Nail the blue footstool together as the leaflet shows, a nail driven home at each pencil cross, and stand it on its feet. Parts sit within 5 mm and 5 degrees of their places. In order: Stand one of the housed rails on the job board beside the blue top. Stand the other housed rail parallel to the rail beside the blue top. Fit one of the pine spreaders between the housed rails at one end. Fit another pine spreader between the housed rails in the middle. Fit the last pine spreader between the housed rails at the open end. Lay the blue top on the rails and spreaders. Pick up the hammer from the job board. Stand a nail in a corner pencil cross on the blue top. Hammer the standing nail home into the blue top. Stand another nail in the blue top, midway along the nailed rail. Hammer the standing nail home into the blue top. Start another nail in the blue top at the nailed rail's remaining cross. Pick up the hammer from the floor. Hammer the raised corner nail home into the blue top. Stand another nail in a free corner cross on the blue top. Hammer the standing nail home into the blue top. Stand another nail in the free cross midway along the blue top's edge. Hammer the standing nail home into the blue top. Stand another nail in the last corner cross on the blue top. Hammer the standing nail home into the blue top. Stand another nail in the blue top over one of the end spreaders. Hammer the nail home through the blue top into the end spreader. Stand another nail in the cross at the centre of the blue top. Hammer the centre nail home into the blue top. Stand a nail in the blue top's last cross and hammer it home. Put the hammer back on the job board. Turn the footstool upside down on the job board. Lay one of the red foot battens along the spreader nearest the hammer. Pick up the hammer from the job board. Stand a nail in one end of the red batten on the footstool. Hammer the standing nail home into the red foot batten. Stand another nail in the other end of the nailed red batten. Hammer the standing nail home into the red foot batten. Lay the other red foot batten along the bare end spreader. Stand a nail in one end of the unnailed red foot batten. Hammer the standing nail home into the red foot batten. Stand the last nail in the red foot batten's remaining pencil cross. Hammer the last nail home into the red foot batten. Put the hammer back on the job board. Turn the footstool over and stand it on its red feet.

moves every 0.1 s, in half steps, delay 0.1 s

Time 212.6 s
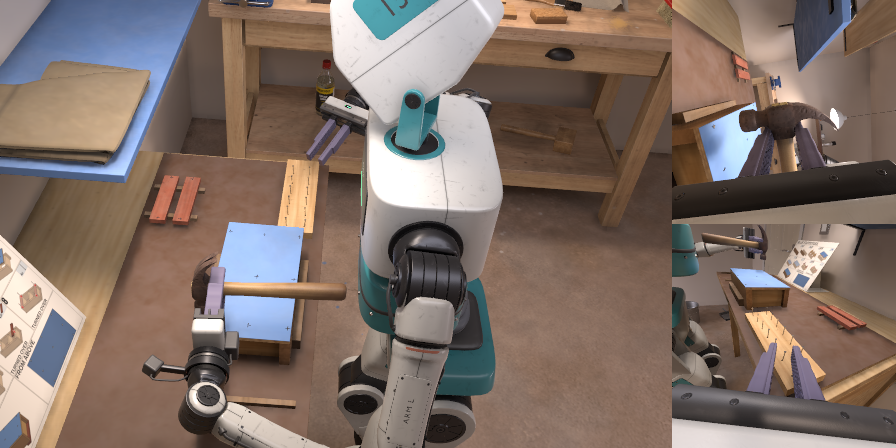C542 R505769607449534421416500555024e595734611 L463737474498500600499400500031e535756387

R491528490500498500492e493488513
R489526487e494494508
R489516487
R493508490
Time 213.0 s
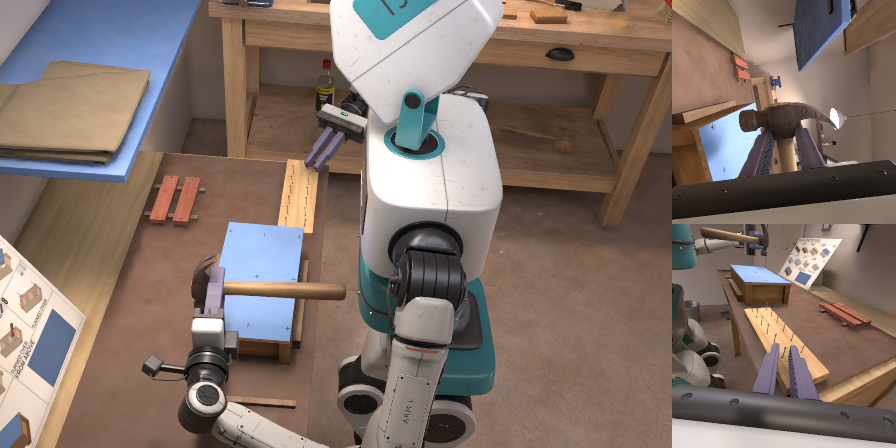C542 R502774604449534421416500554016e593732612 L463737474498500600500400500031e535756387

hold
hold
R501498502500500500484
hold
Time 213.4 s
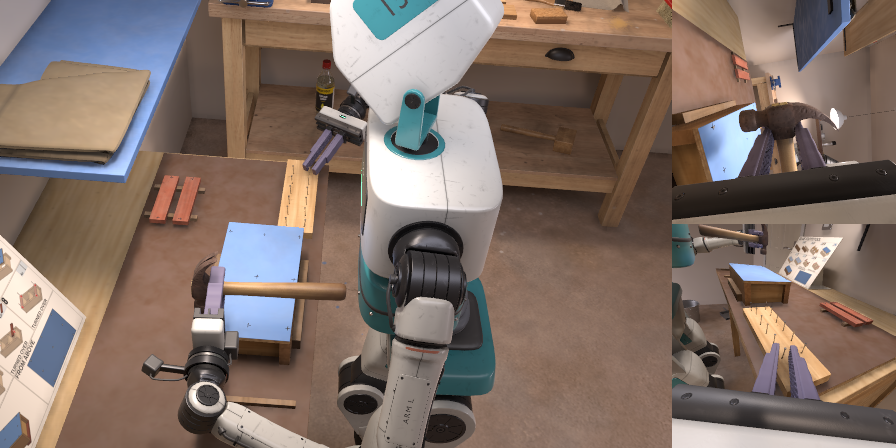C542 R502775604449534421416500554004e593733612 L463737474498500600500400500031e535756387

R500500500
hold
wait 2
R502496499501502502500 L502494520500504500500
R501490497 L504488545500506500500
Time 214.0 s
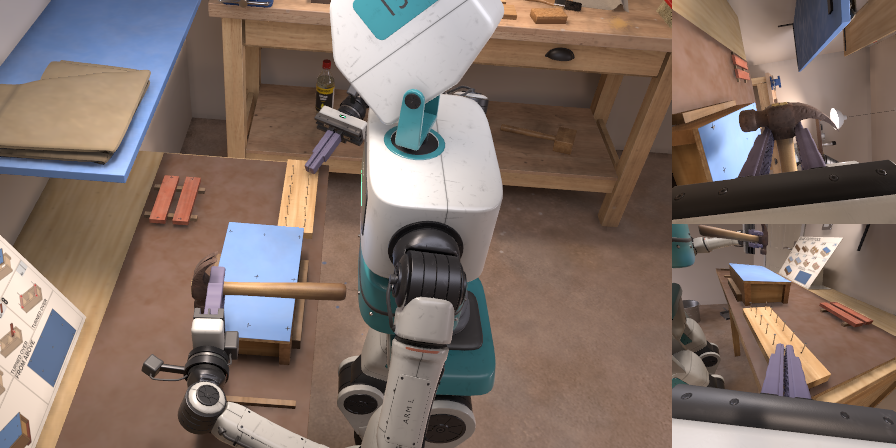C542 R502774604449534421416500554003e594733612 L463737476499500600500400500031e534756387

R501474497 L507482567500508500500
R499456496 L509478581500510500500
R490440480e514470506 L509478587500512500500
R479430460e517460507 L508478586501512502500
